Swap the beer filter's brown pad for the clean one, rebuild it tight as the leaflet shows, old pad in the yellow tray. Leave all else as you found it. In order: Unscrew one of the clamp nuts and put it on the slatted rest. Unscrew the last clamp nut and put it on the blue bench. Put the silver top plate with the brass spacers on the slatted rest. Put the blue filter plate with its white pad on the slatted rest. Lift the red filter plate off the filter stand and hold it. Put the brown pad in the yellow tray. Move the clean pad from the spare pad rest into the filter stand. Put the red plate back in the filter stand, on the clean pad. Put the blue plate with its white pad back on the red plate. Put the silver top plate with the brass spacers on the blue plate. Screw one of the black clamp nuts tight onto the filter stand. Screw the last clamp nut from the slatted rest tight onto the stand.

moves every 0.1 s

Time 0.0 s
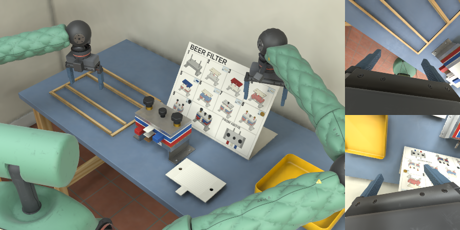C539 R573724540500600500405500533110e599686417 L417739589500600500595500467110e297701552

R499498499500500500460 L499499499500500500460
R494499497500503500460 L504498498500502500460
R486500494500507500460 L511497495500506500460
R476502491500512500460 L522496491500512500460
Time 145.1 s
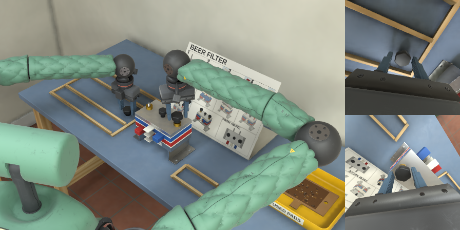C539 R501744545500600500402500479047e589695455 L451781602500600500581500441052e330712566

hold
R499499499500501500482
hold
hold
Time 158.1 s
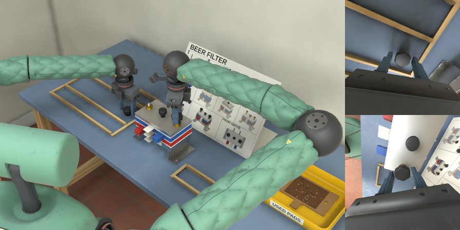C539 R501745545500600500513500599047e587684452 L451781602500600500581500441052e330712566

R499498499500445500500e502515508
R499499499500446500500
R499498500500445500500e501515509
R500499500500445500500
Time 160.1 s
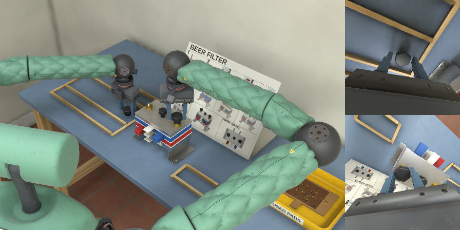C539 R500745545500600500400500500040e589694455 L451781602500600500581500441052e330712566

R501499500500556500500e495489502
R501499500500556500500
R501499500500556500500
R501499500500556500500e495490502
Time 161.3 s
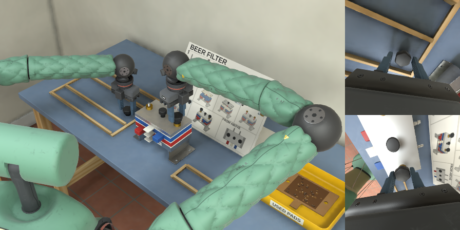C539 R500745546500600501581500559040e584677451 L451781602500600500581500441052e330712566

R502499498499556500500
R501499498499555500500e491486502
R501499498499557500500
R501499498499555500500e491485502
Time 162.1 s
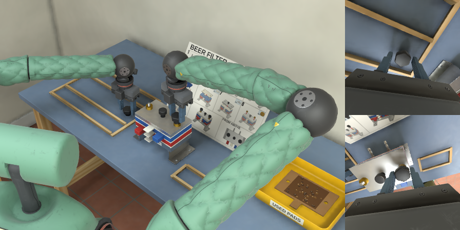C539 R501745546500600500563500423040e577662448 L451781602500600500581500441052e330712566

R500499498500556501500
R500499498500556500500e484480502
R500499498500552500500
R500499499500534500500
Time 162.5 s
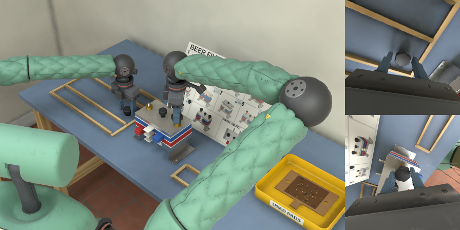C539 R501745545500600500479500402040e571653446 L451781602500600500581500441052e330712566

hold
hold
hold
R500499499500500500510
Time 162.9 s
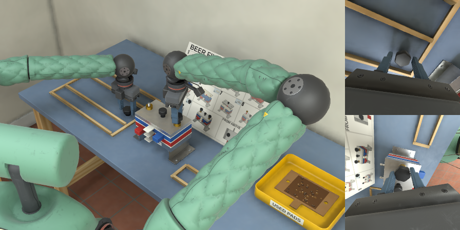C539 R501745545500600500469500405040e570652446 L451781602500600500581500441052e330712566

R500499499500500500507
hold
hold
R499498499500488500500
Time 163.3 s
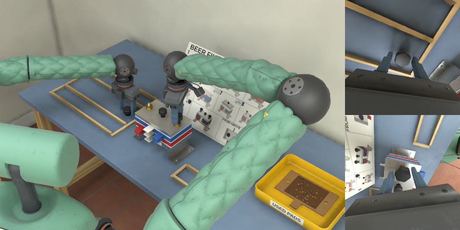C539 R501745545500600500469500405047e571652446 L451781602500600500581500441052e330712566

R499498499500467500500e508516510
R500499499500452500500
R500499499500445500500
R500499499500444500500e512525510
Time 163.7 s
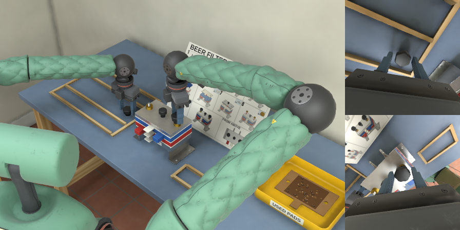C539 R501745545500600500538500408047e576660448 L451781602500600500581500441052e330712566

R499499499500445500500
R499498499500445500500e509522510
R499498499500445500500
R499498499501445500500e508522510
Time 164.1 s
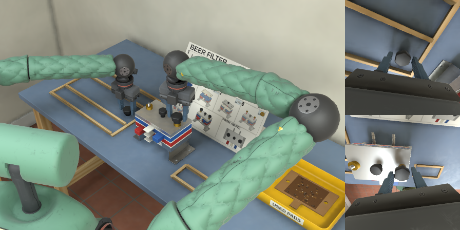C539 R501745545500600500593500464047e580668449 L451781602500600500581500441052e330712566

R499500499500446500500
R499499499500445500500e506519509
R499499499500445500500
R499498499500446500500e505518509
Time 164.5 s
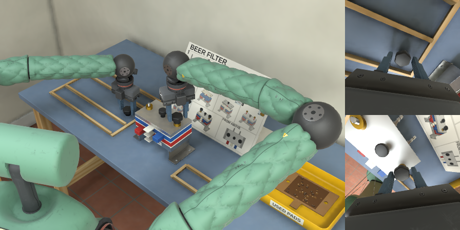C539 R501745545500600500591500542047e583675451 L451781602500600500581500441052e330712566

R499499499500445500500
R499499499500444500500e504518509
R499499499500445500500
R500498499500446500500e502516508
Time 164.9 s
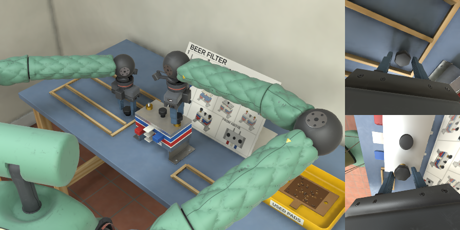C539 R501745545500600500532500595047e586682452 L451781602500600500581500441052e330712566

R500499499500446500500
R499499499500446500500e502516509
R499499499500444500500
R499498500500446500500e501514509
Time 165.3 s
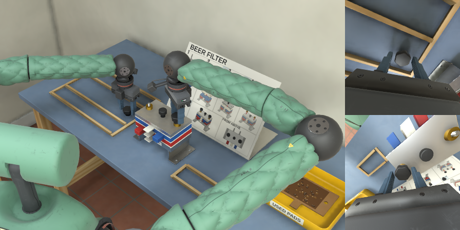C539 R501745545500600500453500588047e588688453 L451781602500600500581500441052e330712566

R499499499500446500500
R498498499500446500500e500514509
R499499499500445500500
R499498499500445499500e500513508
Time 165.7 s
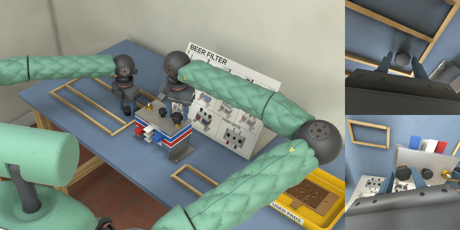C539 R501745545500600500407500538047e589693455 L451781602500600500581500441052e330712566

R499499499500445500500
R499499499500457500500
R500499500500478500500e499506506
hold
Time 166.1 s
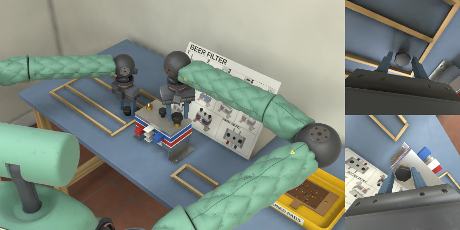C539 R501745546500600500402500479047e590697456 L451781602500600500581500441052e330712566

hold
hold
R499499499500500500482
hold
hold
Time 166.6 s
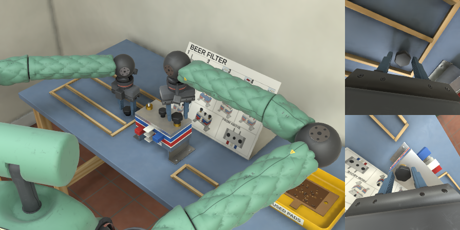C539 R501745545499600500402499479040e589696456 L451781602500600500581500441052e330712566

hold
hold
hold
R501498499500513499500
R501498499500534499500
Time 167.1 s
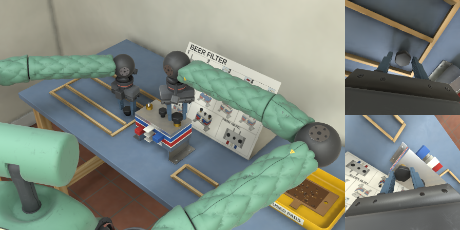C539 R500745545499600500400499492040e589696456 L451781602500600500581500441052e330712566

R501498499500549499500e496492502
R501498499500555499500
R501498499500556499500e495489502
R501498499500556499500
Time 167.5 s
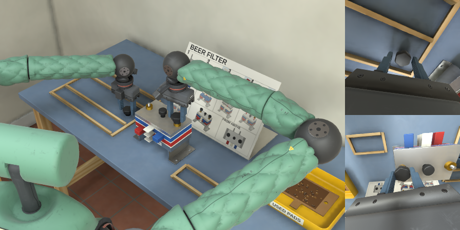C539 R500745545499600500424499565040e589692454 L451781602500600500581500441052e330712566

R501498499500556499500e495488502
R501498499499556500500
R501498499499556500500e494488502
R502498499499555499500
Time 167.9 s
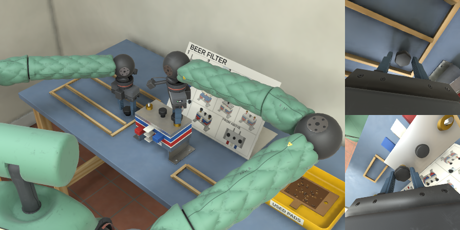C539 R500745545499600500494500600040e587686453 L451781602500600500581500441052e330712566

R501498499499556499500e494487502
R502498499499557499500
R502498499499556500500e493487502
R502498498499555500500
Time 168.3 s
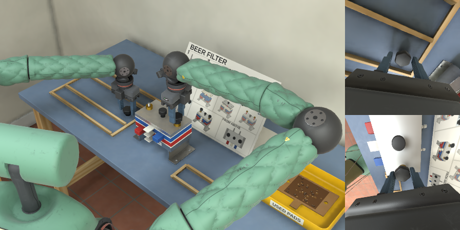C539 R500745546500600501561500579040e585680452 L451781602500600500581500441052e330712566

R501498498499555500500e493487502
R501498498499555500500
R501498498499556500500e491486503
R501498498499555500500
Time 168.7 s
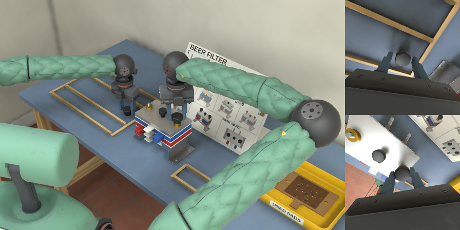C539 R500745546500600501599500511040e583674450 L451781602500600500581500441052e330712566

R501498498499555500500e491485502
R501498498499556501500
R501498498500556501500e489483502
R501498498500557500500
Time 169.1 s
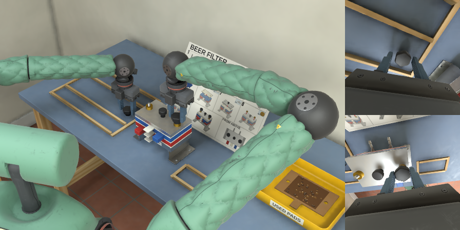C539 R501745546500600500570500428040e579666449 L451781602500600500581500441052e330712566

R500498498500557500500
R500498498500556500500e487483502
R500498499500545500500
R500498499500522500500
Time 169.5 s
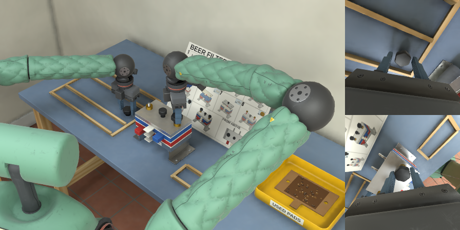C539 R501745546500600500510500401040e575658447 L451781602500600500581500441052e330712566

R500498499500507500500
hold
hold
R500498499500502500512 L499498499500500500476
hold
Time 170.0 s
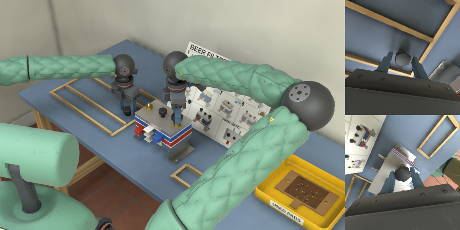C539 R501745546500600500509500400042e574658447 L451781602500600500581500441052e330712566

hold
L500499499
hold
hold
R500496499 L499495499500498500500
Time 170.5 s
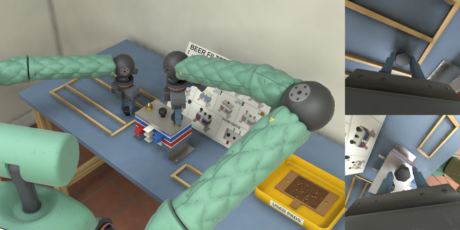C539 R501745545500600500507500400052e574658447 L451781602500600500581500441040e330712566

R500492499 L500488497500494500500
R499485499 L500477495500490500500e504489499
R499476498 L500468492500485500500
R501470495 L500462491500482500500
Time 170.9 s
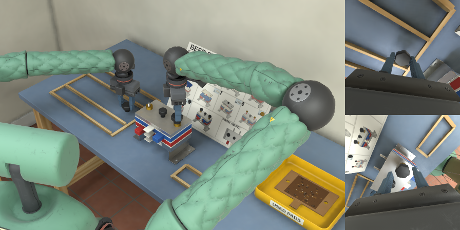C539 R501740546500600500507500400052e574656445 L451773600500600500589500454040e330707565

R505469489e500494490 L500463491500482500500
R509475483500496500528e505497486 L500462492500481500500
R512485478500490500500 L501462492500481500500
R516493473500485500500 L501462492500482500500
